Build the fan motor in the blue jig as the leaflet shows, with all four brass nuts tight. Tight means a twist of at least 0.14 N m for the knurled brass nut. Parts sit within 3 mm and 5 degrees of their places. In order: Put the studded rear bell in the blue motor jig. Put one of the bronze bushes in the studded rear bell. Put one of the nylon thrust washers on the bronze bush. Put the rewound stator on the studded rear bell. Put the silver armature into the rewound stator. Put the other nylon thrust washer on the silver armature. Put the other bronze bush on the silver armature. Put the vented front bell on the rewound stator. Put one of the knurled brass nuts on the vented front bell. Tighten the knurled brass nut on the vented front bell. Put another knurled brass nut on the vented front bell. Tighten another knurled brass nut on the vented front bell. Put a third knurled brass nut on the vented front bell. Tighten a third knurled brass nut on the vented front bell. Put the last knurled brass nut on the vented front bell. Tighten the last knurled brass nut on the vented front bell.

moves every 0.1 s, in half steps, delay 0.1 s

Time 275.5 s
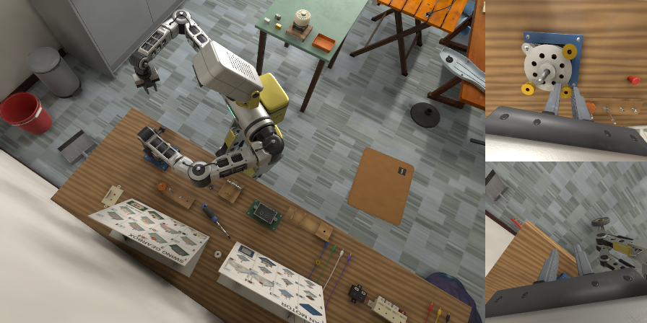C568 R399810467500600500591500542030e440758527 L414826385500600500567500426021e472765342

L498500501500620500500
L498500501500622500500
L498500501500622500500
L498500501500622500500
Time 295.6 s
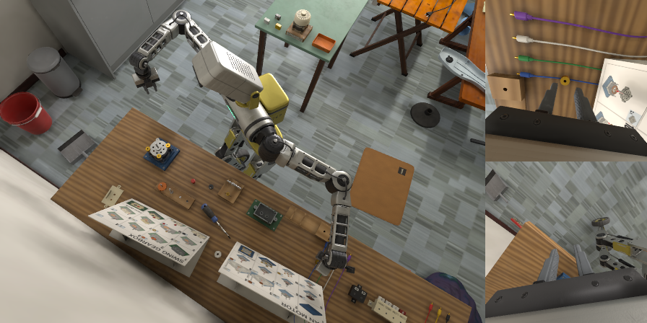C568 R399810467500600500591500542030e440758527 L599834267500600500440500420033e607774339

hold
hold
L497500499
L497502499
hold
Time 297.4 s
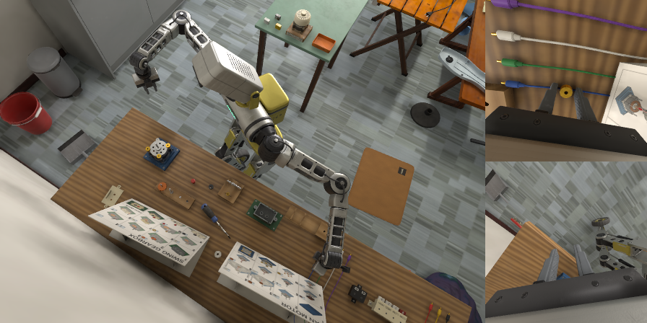C568 R399810467500600500591500542030e440758527 L599847268500600500440500420033e606778338

hold
hold
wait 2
L498476501
L492450501
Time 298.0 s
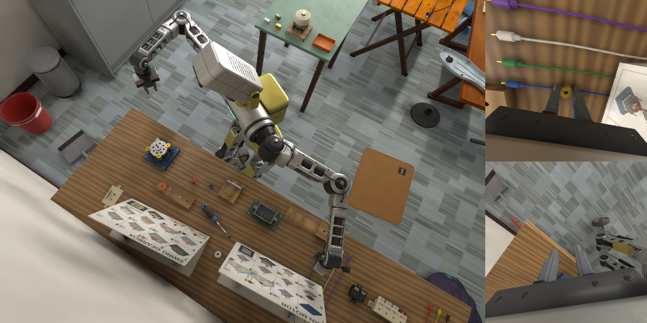C568 R399810467500600500591500542030e440758527 L599847268500600500440500420021e606778338

L475426507e506480506
L455414511e506478504
L439418519e506478504
L425428528e503486501
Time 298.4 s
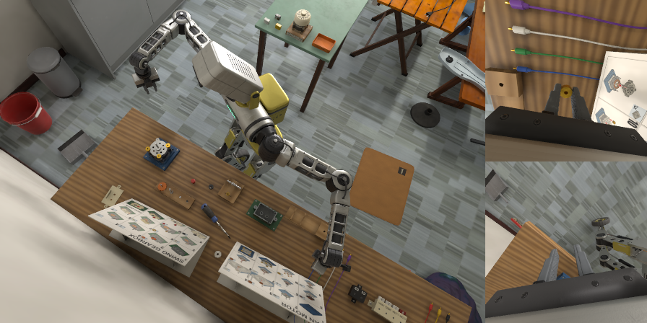C568 R399810467500600500591500542030e440758527 L594833269500600499440499420021e608773340

L415440535e501494502
L410452541
L407464549
L406472553
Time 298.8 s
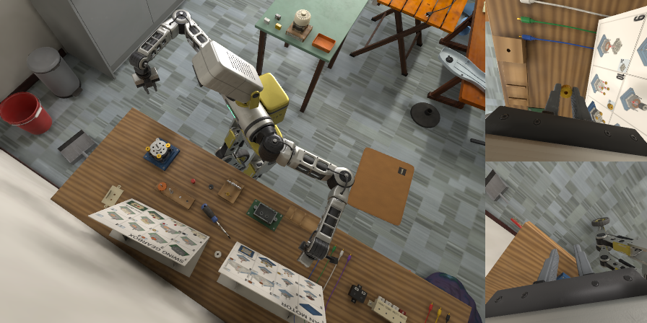C568 R399810467500600500591500542030e440758527 L574818277500600499440500420021e608770341

L405478556
L405482556
L406486558e486484471
L406490560
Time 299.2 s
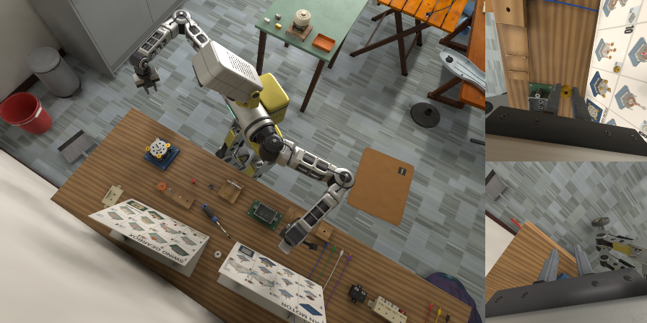C568 R399810467500600500591500542030e440758527 L557814287500600499440500420021e607769338

L406494564
L406494564
L407496563e459498442
L410498565e448500435
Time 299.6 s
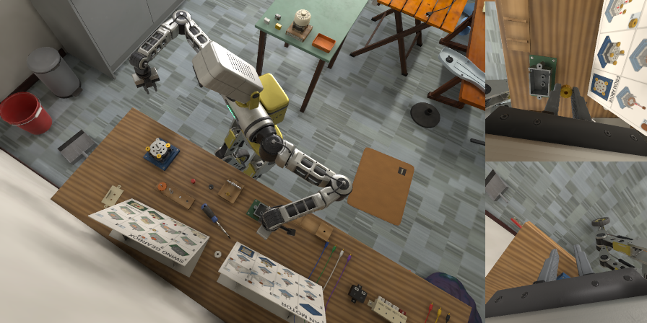C568 R399810467500600500591500542030e440758527 L537812301500600499440500420021e602766329

L411498566e438498430
L413498568503498501500
L414498570503494501500
L414498570500490500500
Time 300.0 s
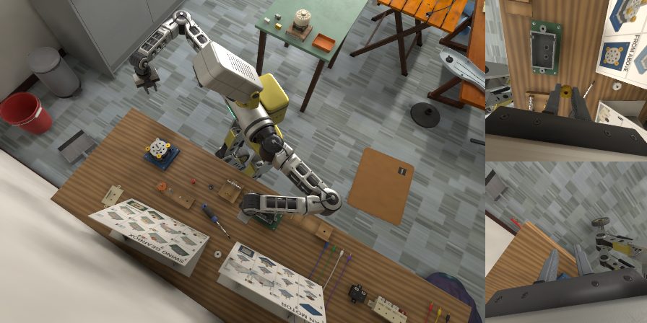C568 R399810467500600500591500542030e440758527 L518812315500600500440500420021e589765315

L415498573500482500500
L418498575501470502500
Re499500498 L420496576501456502500e371488457
L423494577501444502500e364480473
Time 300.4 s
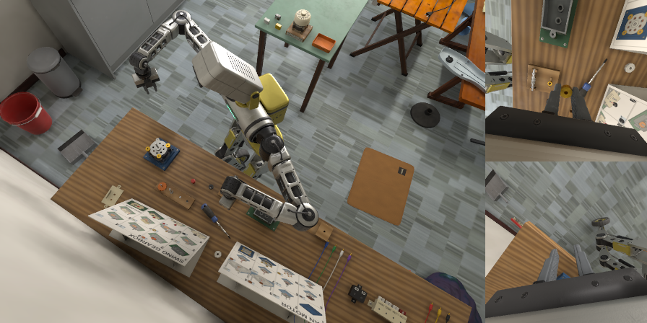C568 R399810467500600500591500542030e440758527 L499811330500600500451500413021e565764301

L423492579500438500500
L427492582502436499500
L427490584501436502500
L430488585501436502500
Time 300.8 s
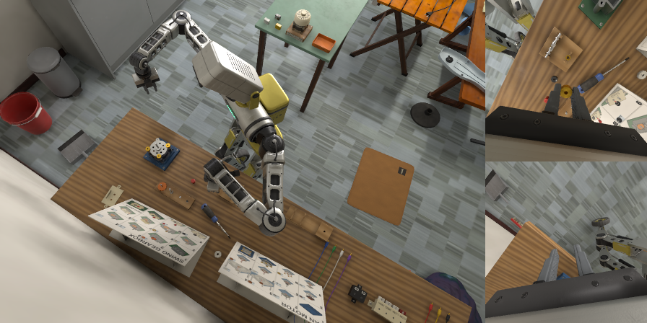C568 R399810467500600500591500542030e440758527 L483810347501600500492500400021e534761297

L430488585501436502500e376476540
L430490585500436500500e384474550
L430490585500436500500e393476558
L427492584501438502500
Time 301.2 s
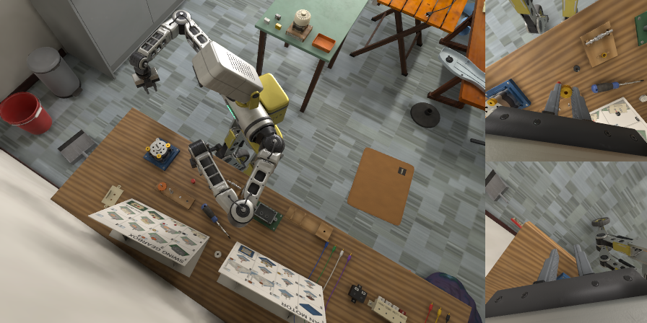C568 R399810467500600500591500542030e440758527 L468808365501600500538499408021e507756305

L427494582501438502500
L424498581501436502500
L420500576501436502500
L417504573501436502500
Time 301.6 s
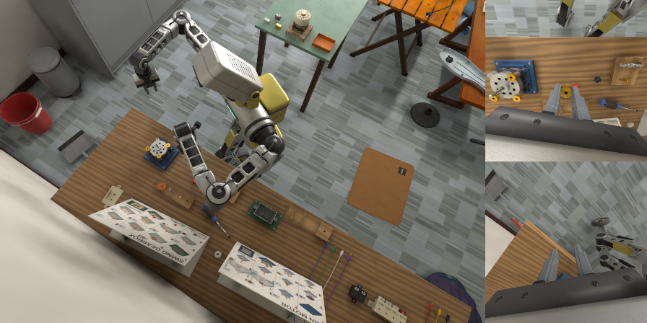C568 R399810467500600500591500542030e440758527 L452806383501600500576499434021e487753320

L413510568501436502500
L411516562501438502500
L409524556501438502500
L409528550501438502500
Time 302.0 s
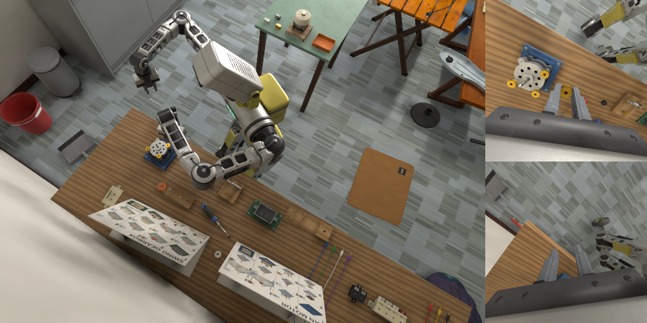C568 R399810467500600500591500542030e440758527 L434808398501600500597499475021e475753338

L422528539501448502500
L439526527501460502500
L460520514501474502500
L475514507500482500500
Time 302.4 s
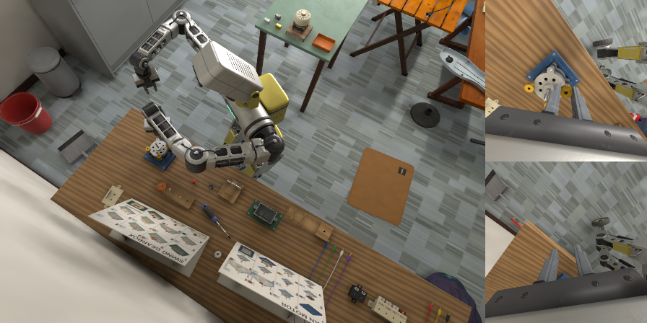C568 R399810467500600500591500542030e440758527 L417815408500600500599500516021e468757357

L473518507500480500500
L468526511500474500500
L468530511500474500500
L473528507499478503500
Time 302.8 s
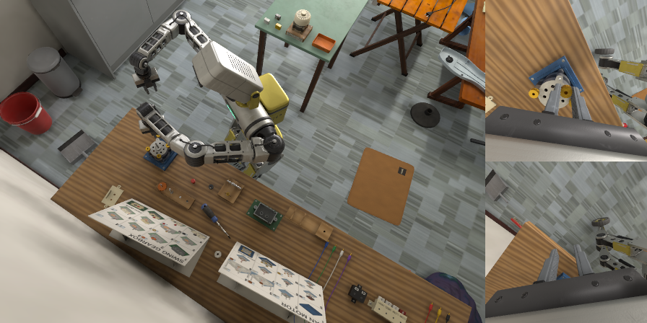C568 R399810467500600500591500542030e440758527 L411819410501600500595499532021e466761365

L484516503499488503500
hold
L500500500
hold
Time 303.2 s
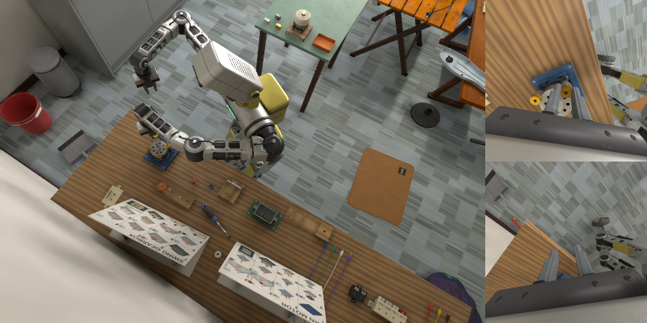C568 R399810467500600500591500542030e440758527 L408822410500600500592500539021e466762368

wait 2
L501506496
L503512490
L503516490
L502514495
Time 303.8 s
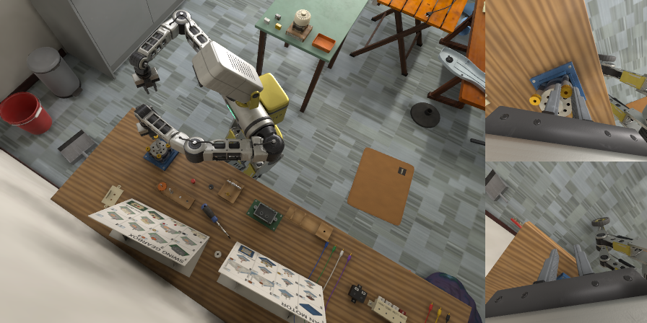C568 R399810467500600500591500542030e440758527 L408824409500600500592500539021e466763366

L501512497
L499510498
hold
L500504500502508499500
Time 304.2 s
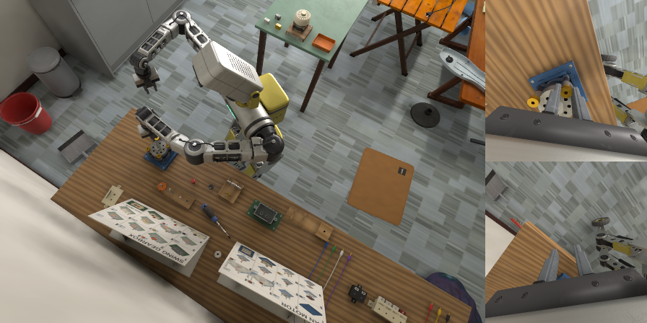C568 R399810467500600500591500542030e440758527 L409826409500600500592501539021e466764365

L500504500502548499500
L500504500500590500500
L500504500500612500500
L500504500500618500500
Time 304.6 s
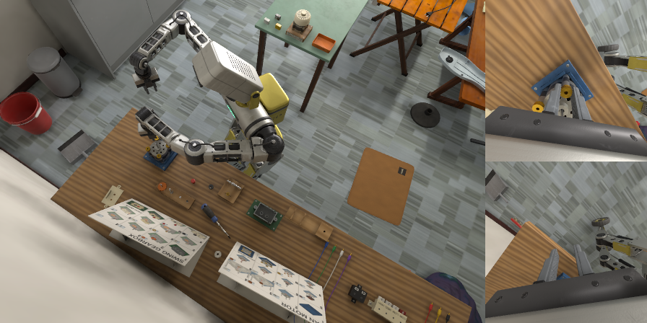C568 R399810467500600500591500542030e440758527 L409826409500600500600500496021e466764365

L500504500500618500500
L500504500498618501500
L500504500498618501500
L500504500500618500500
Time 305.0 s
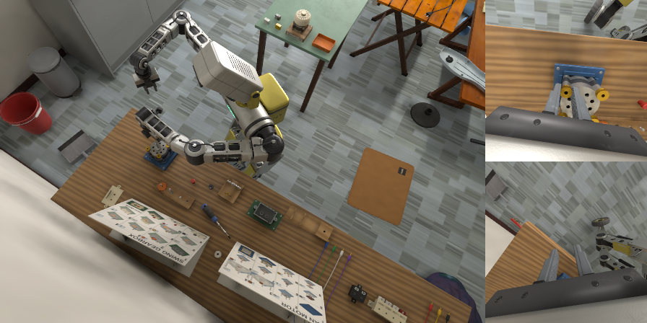C568 R399810467500600500591500542030e440758527 L409826409500600500570500429021e466765365

L500504500500618500500
L500504500500618500500
L500504500500618500500
L500504500500618500500
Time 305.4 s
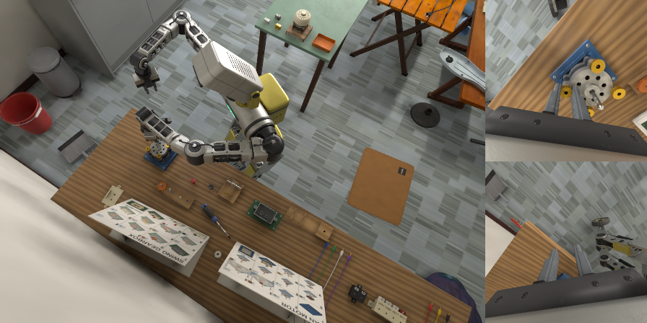C568 R399810467500600500591500542030e440758527 L409826409500600500492500400021e466765365

L500504500500618500500
L500504500500618500500
L500504500500618500500
L500504500500618500500
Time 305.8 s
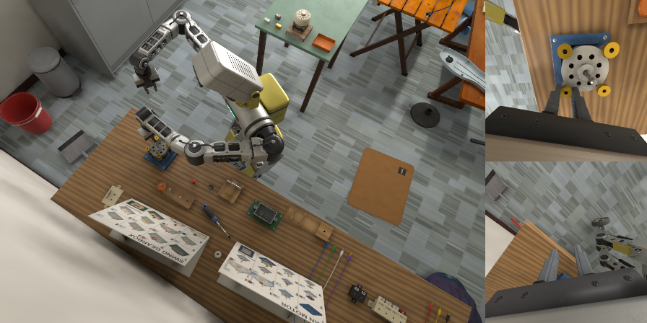C568 R399810467500600500591500542030e440758527 L409826409500600500420500441021e466766365

L500504500500618500500
L500504500500618500500
L500504500500618500500
L500504500500618500500
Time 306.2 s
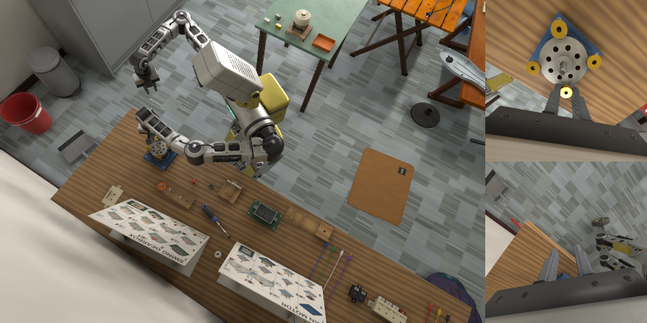C568 R399810467500600500591500542030e440758527 L409826409500600500402500522021e466766365

L500504500500618500500
L500504500500618500500
L500504500500618500500
L500504500500618500500
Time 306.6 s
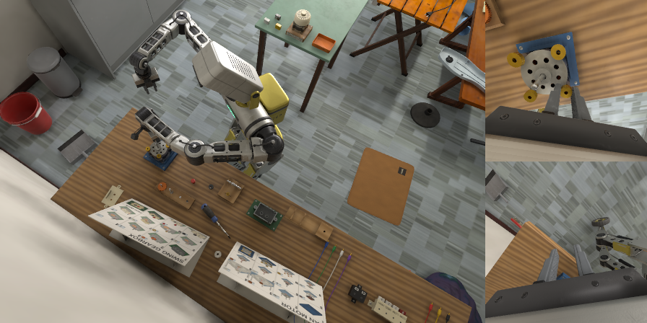C568 R399810467500600500591500542030e440758527 L409826409500600500453500588021e466766366

L500504500500618500500
L500504500500612500500
L500504500500572500500
hold
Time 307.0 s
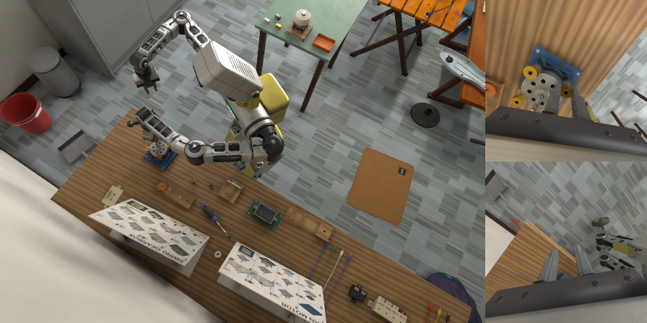C568 R399810467500600500591500542030e440758527 L409826409500600500534500594021e466766366

hold
hold
L500504500500502500510
L500504500500502500507
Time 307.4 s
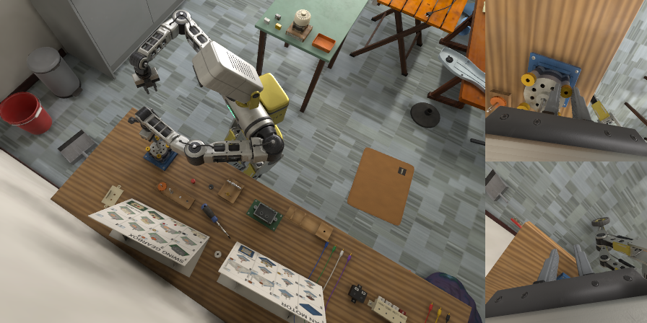C568 R399810467500600500591500542030e440758527 L409826409500600500545500589021e466766366

hold
hold
L500498500500472500500
L500498500500426500500
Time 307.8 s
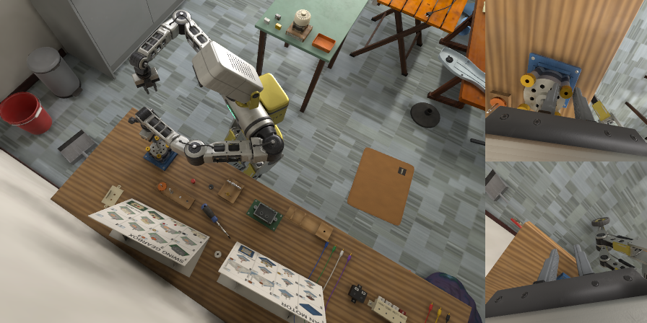C568 R399810467500600500591500542030e440758527 L409827409500600500544500590028e466767366

L500500500500392500500
L500500500500380500500
L500500500500378500500
L500500500500378500500
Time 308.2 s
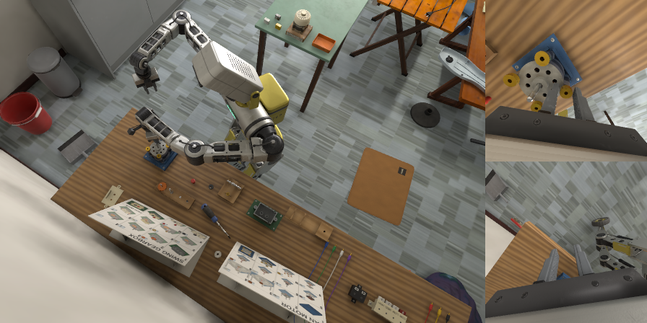C568 R399810467500600500591500542030e440758527 L409826409500600500457500590028e466766366

L500500500500378500500
L500500500500378500500
L500500500500380500500
L500500500500380500500
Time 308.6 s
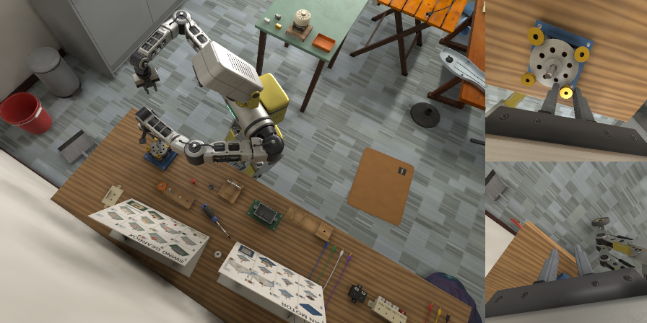C568 R399810467500600500591500542030e440758527 L409826409501600500406501534028e466766366

L500500500500378500500
L500500500500378500500
L500498500500378500500
L500498500500378500500
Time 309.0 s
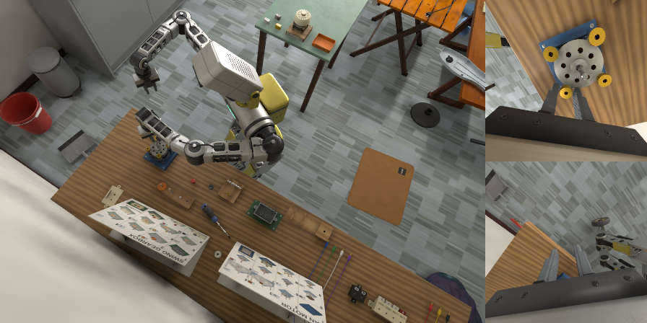C568 R399810467500600500591500542030e440758527 L409826409501600500415501448028e466766366

L500500500500378500500
L500500500500380500500
L500500500500380500500e498504501
L500500500500378500500
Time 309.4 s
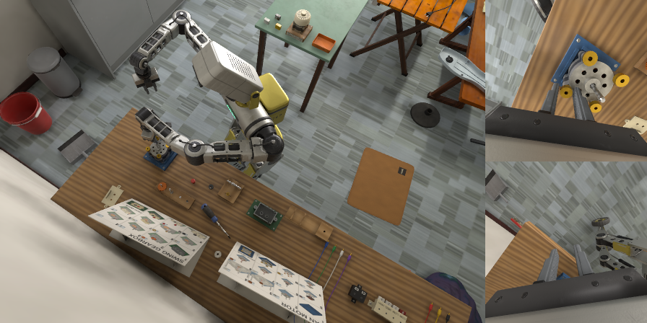C568 R399810467500600500591500542030e440758527 L409826409500600501487501401028e466765365

L500500500500378500500
L499500498500378500500
L500500500499378498500
L500500500499378498500
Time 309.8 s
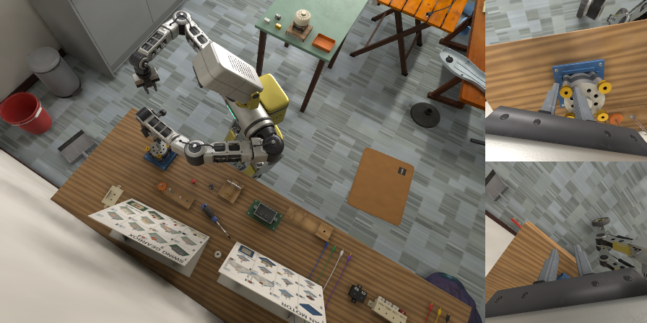C568 R399810467500600500591500542030e440759527 L409826409500600500569501428028e466765365

L500500500500380500500
L500500500500380500500
L500500500500378500500
L500500500500378500500
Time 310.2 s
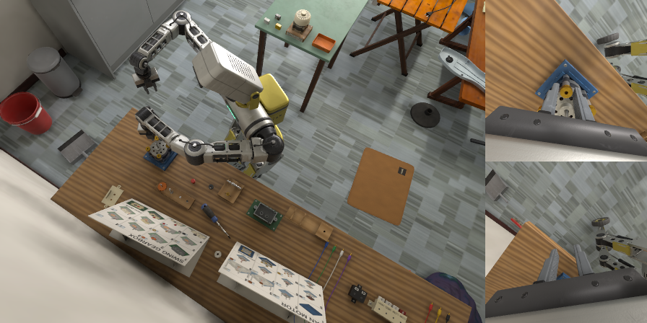C568 R399810467500600500591500542030e440759527 L409826409500600500600500509028e466765365

L500500500500406500472
L500500500500452500500
hold
hold
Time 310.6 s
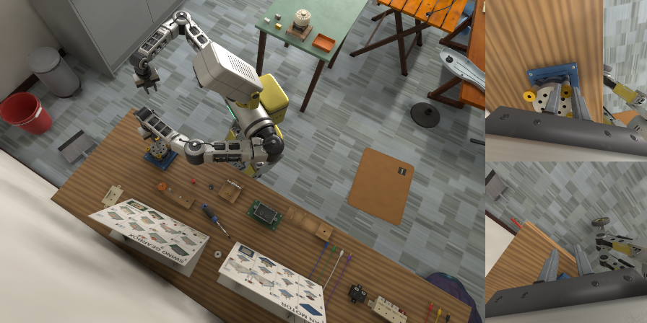C568 R399810467500600500591500542030e440759527 L409826409500600500580500559021e466764365

L500500500502528499500
L500500500500574500500
L500500500500608500500
L500500500500620500500
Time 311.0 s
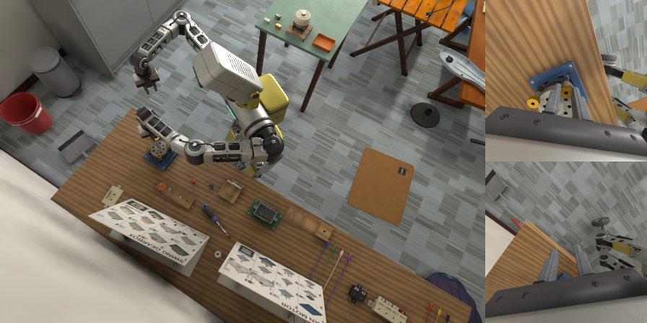C568 R399810467500600500591500542030e440759527 L409826409500600500599500517021e466765365

L500500500500622500500
L500500500500622500500
L500500500500622500500
L500500500500622500500
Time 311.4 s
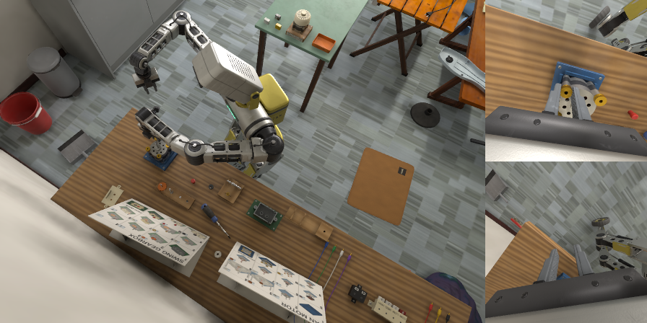C568 R399810467500600500591500542030e440759527 L409826409500600500582500443021e466765365

L500500500500622500500
L500500500500622500500
L500500500500622500500
L500500500500622500500
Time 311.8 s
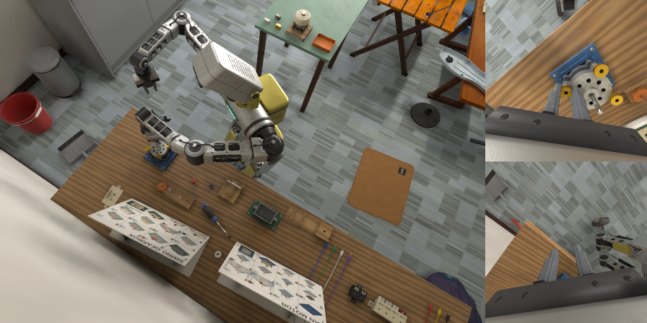C568 R399810467500600500591500542030e440759527 L409826409500600500506500400021e466766366

L500500500501620502500
L500500500501620502500
L500498500500622500500
L500498500500622500500
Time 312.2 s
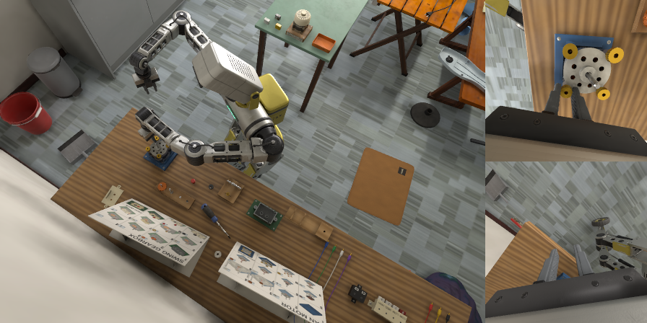C568 R399810467500600500591500542030e440759527 L409826409500600500426500432021e466766365

L500498500500622500500
L500498500500622500500
L500498500500622500500
L500498500500622500500
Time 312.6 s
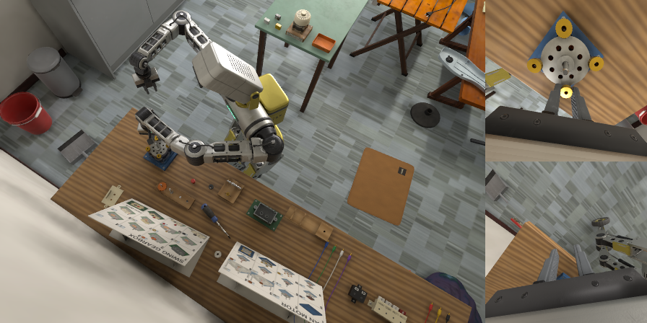C568 R399810467500600500591500542030e440759527 L409826409500600500401500515021e466766365

L500498500500622500500
L500498500500622500500
L500498500500620500500
L500498500500620500500
